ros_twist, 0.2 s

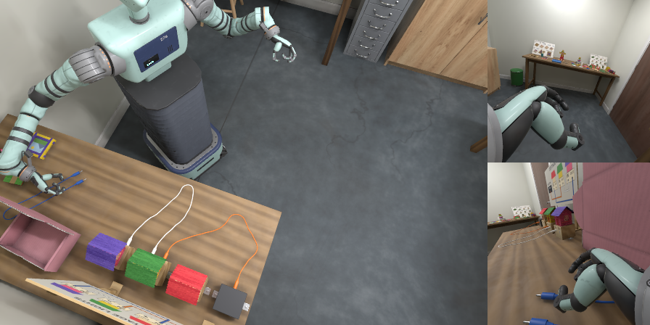R 186 -588 50, 32 71 -63, 92 -40 1, 16, tips 14 19 90, 14 59 92, 5 36 62. L 419 376 202, 60 -60 -53, -71 -71 0, 17, tips 14 -19 90, 14 -60 92, 5 -37 63. Base. Camera 948 -325 1210, -28 26 -92, 67 74 0

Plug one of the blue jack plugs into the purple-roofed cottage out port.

right_twist: {linear: {x: -0.023, y: -0.039, z: -0.032}, angular: {x: 0.00, y: 0.00, z: 0.00}}
right_gripper: {position: 0.016}
right_thumb: {thumb_x: 0.000, thumb_y: 0.000, thumb_z: 0.000}
right_index: {index_x: 0.000, index_y: 0.000, index_z: 0.000}
right_middle: {middle_x: 0.000, middle_y: 0.000, middle_z: 0.000}
left_twist: {linear: {x: 0.000, y: 0.000, z: 0.000}, angular: {x: 0.00, y: 0.00, z: 0.00}}
left_gripper: {position: 0.017}
left_thumb: {thumb_x: 0.000, thumb_y: 0.000, thumb_z: 0.000}
left_index: {index_x: 0.000, index_y: 0.000, index_z: 0.000}
left_middle: {middle_x: 0.000, middle_y: 0.000, middle_z: 0.000}
cmd_vel: {linear: {x: 0.000, y: 0.000}, angular: {z: 0.00}}
